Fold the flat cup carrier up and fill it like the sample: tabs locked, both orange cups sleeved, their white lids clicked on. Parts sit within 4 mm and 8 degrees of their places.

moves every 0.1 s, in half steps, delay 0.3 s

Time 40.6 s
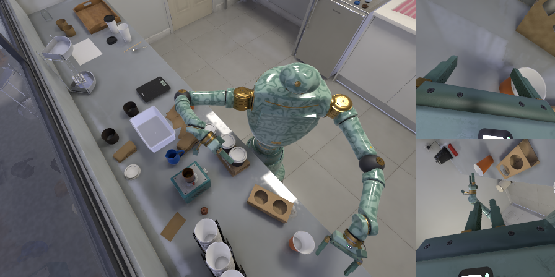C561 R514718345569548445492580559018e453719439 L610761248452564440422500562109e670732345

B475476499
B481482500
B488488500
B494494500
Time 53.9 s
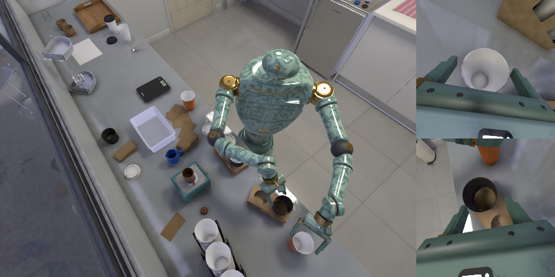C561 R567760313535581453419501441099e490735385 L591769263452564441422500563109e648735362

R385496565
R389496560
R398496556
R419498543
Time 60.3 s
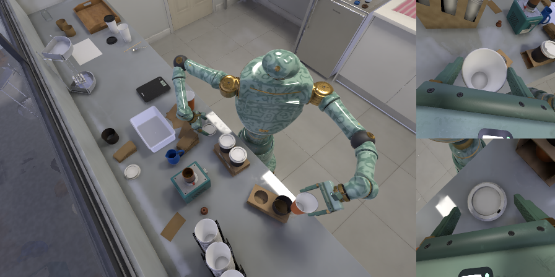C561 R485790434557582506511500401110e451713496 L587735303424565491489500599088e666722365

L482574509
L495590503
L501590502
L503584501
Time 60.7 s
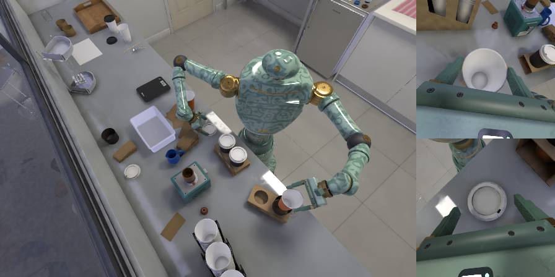C561 R485790434557582506511500401110e451713496 L578742307424564492489500599088e664726365

L501564502
L501546502
L501538502
L500534500
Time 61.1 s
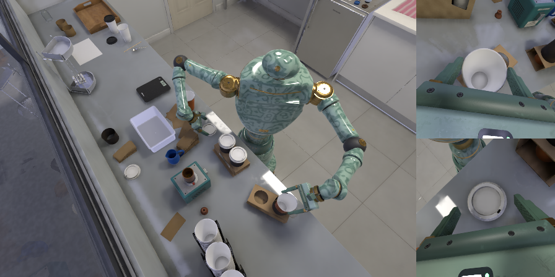C561 R485790434557582506511500401110e451713496 L578762307424564492489500599088e666738366

L500518500
L501508502
hold
hold
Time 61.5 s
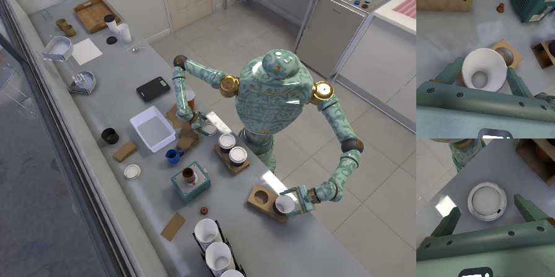C561 R485790434557582506511500401110e451713496 L578768307423564491489500599088e666741367

L500500500500500500500
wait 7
L500500500500500500515
hold
hold
hold
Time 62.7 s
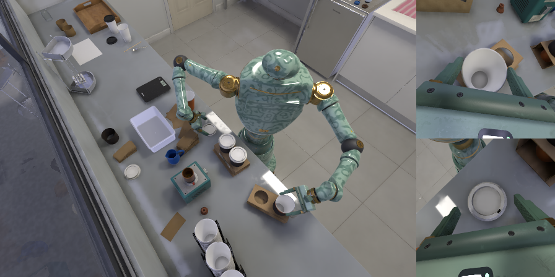C561 R485790434557582506511500401110e451713496 L578768307423563491489500599088e666741367

R503504501 L503494501
R513520503 L508478503499500498500
R521536503 L520462504501500497507
R521540503 L538456510
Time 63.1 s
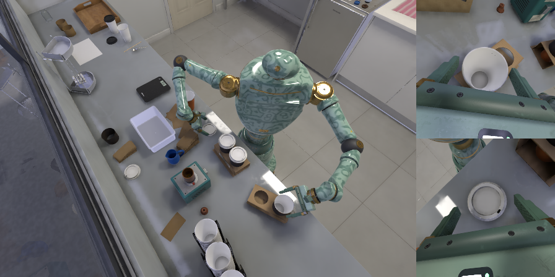C561 R485790434557582506511500401110e451713496 L578768307423563492489500599103e666741367

R517534503 L561458514
R510520502 L588466523
L608474528
R501500502 L617482533
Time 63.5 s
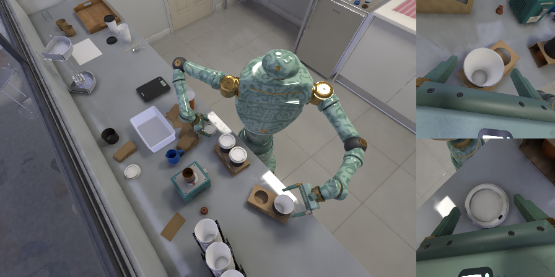C561 R489797434557582506511500401110e449715492 L584761308424564492489500599110e672737369

L618488535
L620492534
L620494534
L613496533
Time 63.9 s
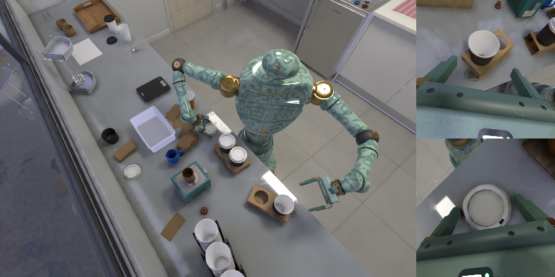C561 R490799434557582506511500401110e449715492 L603756313424564491489500599110e685735377

L600498530500500500500
L578498521
L554500513
L526500507
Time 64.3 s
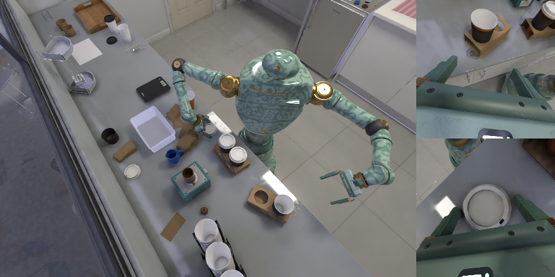C561 R490799434557582506511500401110e449715492 L628755320424564491489500599110e699732390

hold
hold
hold
hold
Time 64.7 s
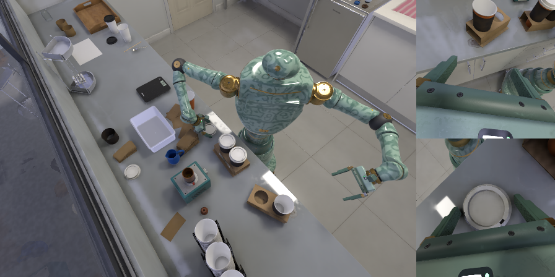C561 R490799434557582506511500401110e449715492 L640754323424564491489500599110e704731396

hold
R499502498
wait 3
R500502500502500499480
hold
hold
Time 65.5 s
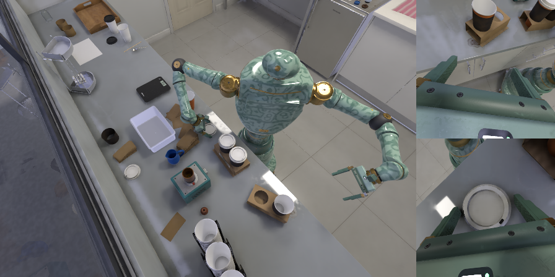C561 R490799434557582506511500401110e449715492 L640754323424564491489500599110e704731396

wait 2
R499502503501500502490
R499496503
R499472503
R500440500
R502410499e522480529
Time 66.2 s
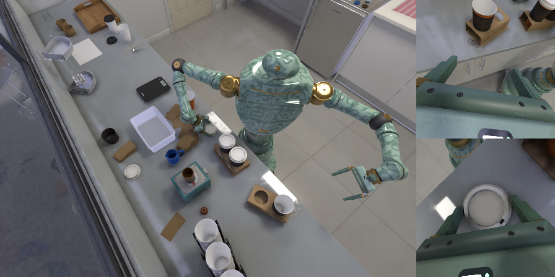C561 R490798434557582506511500401097e449715492 L640755323424564491489500599110e704731396

R504392491e521480532
R510390470499504498500
R517394444501510497500
R523402421501512497500
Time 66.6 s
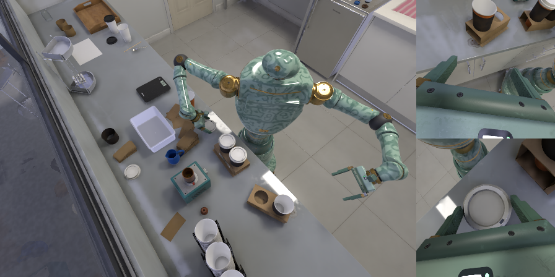C561 R490784434556582506511500401097e452712496 L640754323424564491489500599110e704731396

R526408409499514498500
R527414402499516498500e456530412
R529418398498520496500
R534422393498520496500
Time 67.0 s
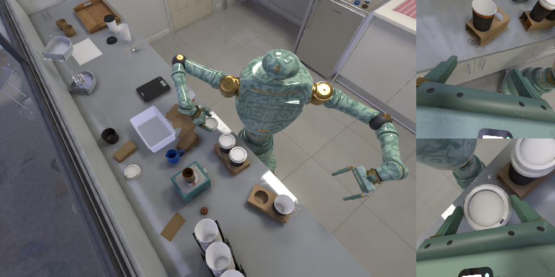C561 R493762421556583503504501400097e450709493 L640754323424564491489500599110e704731396

R537428392499522498500
R543436386499522498500
R550446385499524498500
R554454385497524499500e521520355
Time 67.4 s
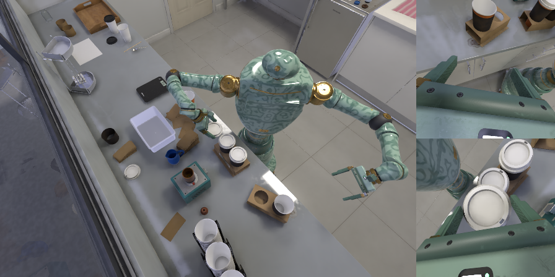C561 R500744396556582494488501401097e441720463 L640754323424564491489500599110e704731396

R560460384497526499500
R563468385499526498500
R567476384499526498500
R569482384497526499500
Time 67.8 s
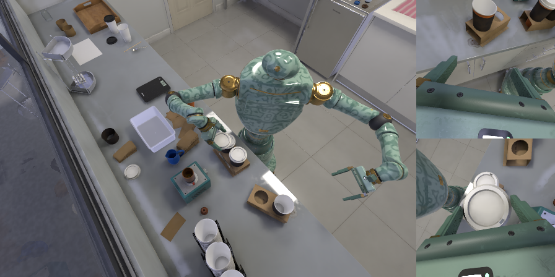C561 R511734372555582484471501404097e444725432 L640755323424564491489500599110e704731396

R571488388497526499500
R574492389497526499500
R576498388498526501500
R579502391498524501500
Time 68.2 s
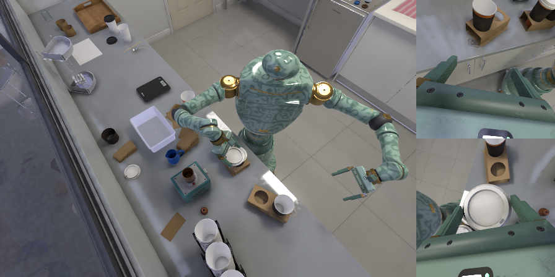C561 R525730348551582475454501411097e456723409 L640754323424564491489500599110e704731396

R580504392497524499500
R582510396497524499500
R585516401497524499500
R590526408498522501500
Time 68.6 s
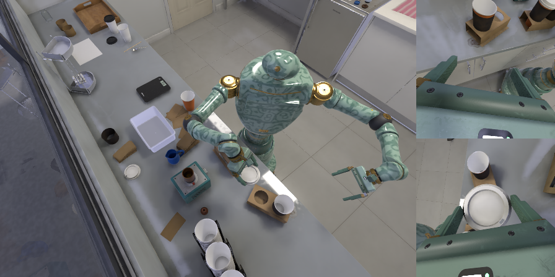C561 R542731325546582467440501420097e475720392 L640755323424564491489500599110e704731396

R594536419498520501500
R595554443498518501500
R590572470497518499500
R580582491497516499500
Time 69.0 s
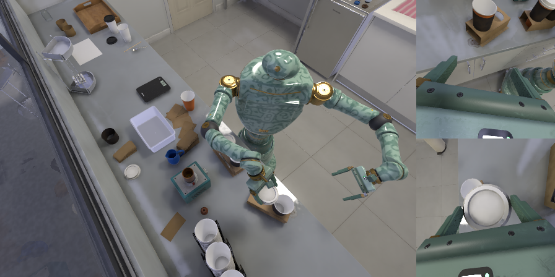C561 R558735307541583461429501429097e492719383 L640755323424564491489500599110e704731396

R566584502497512499500
R544574507498508501500
R524554508
R510526506500502500500
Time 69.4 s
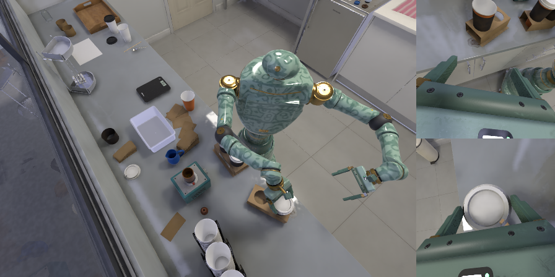C561 R577753301535582455421501439097e511726379 L640755323424564491489500599110e704731396

hold
hold
hold
hold
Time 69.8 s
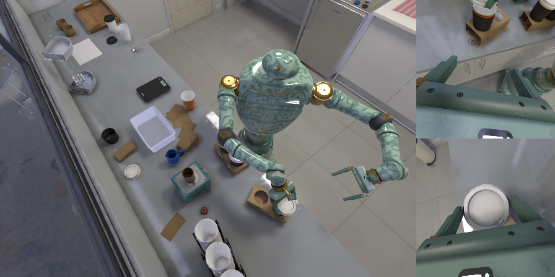C561 R580760302534582454419500441097e512730379 L640754323424564491489500599110e704731396

hold
R498498501
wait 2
R501498502501500502500
R505504506508500507500
R511510508513500512500
R511518508512500510500
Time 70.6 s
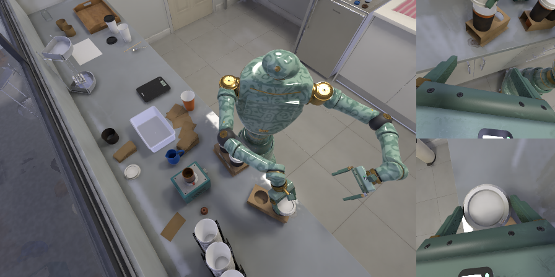C561 R580760302534582454419500441097e512729379 L640755323424564491489500599110e704731396

R505524506507500505500
R499518503
hold
R496498506
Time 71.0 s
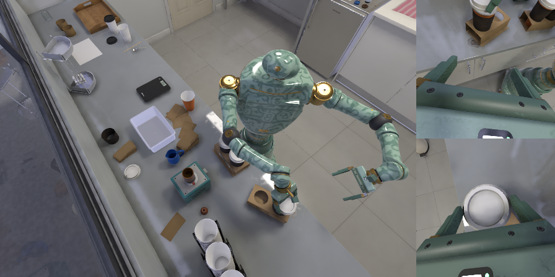C561 R582764303528588461419499441097e518728378 L641755323424564491489500599110e704731396

R496498509
R495502507495500498500
R496502502490500494500
R498504501487500491500
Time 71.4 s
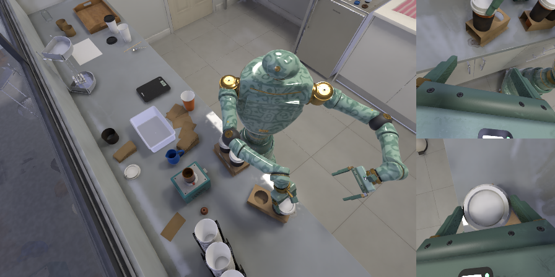C561 R582764304528588461419500441097e518729378 L640755323424564491489500599110e704731396

R498504501486500489500
hold
hold
hold
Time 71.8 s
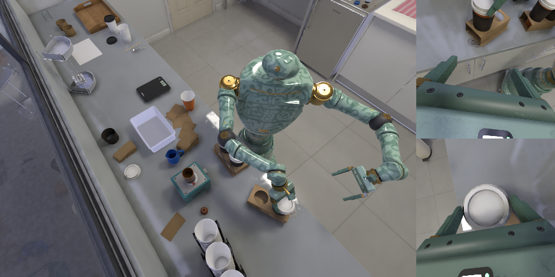C561 R581765305532583455419499441097e512732379 L640754323424564491489500599110e704731396

hold
R500504500
R500506500
hold
R497506499
R497506499
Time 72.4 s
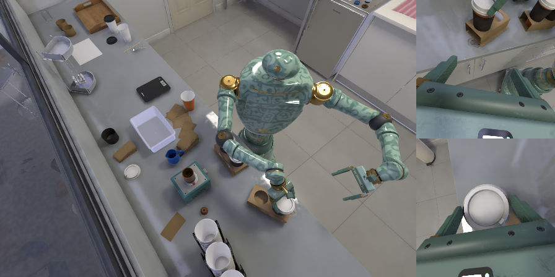C561 R581765305534581453419500441097e510733379 L640754323424564491489500599110e704731396

hold
R498506496
R496506497
R496506500
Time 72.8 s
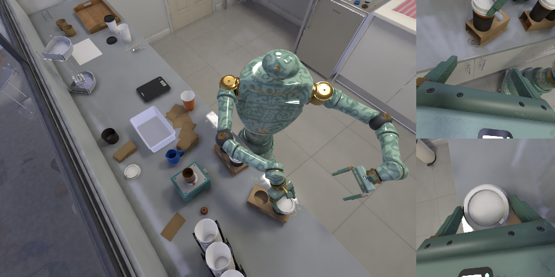C561 R581765305535581453419500441097e510734379 L640754323424564491489500599110e704731396

hold
R498508501
R500508500
R502506499
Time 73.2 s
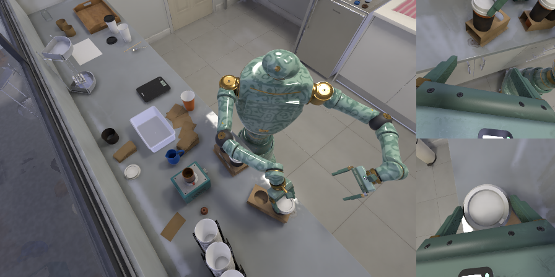C561 R581765305535581453419500441097e509734379 L640754323424564491489500599110e704731396

R498506496
R496506496
hold
R497508499
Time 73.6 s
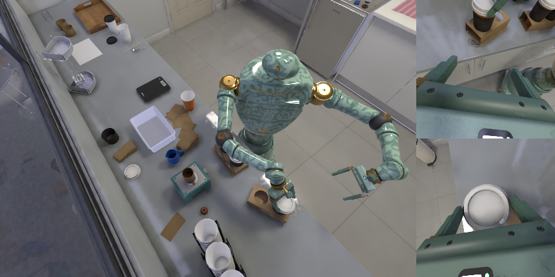C561 R582765305535581453419500441097e510734379 L640754323424564491489500599110e704731396

hold
hold
R496506497
hold
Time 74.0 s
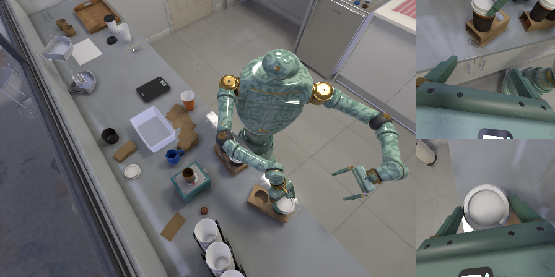C561 R581765305535581453419501441097e510734379 L640754323424564491489500599110e704731396

hold
hold
R499508498
hold
R498506496
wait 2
R497508499
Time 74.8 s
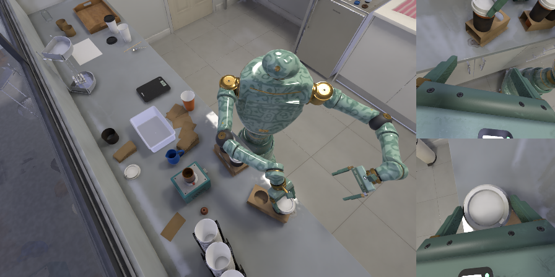C561 R582765305535581453419501441097e510734379 L640754323424564491489500599110e704731396

hold
hold
R497506495
R495506494
R495508494
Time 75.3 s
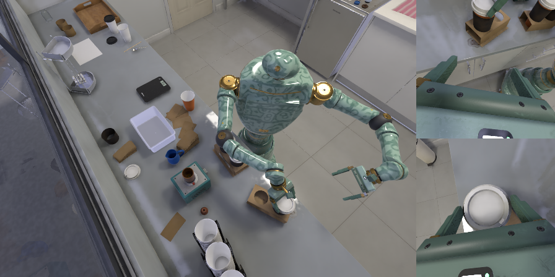C561 R582765305535581453420501441097e510734379 L640754323424564491489500599110e704731396

R494508496499500503500
R493508499
hold
R496506500
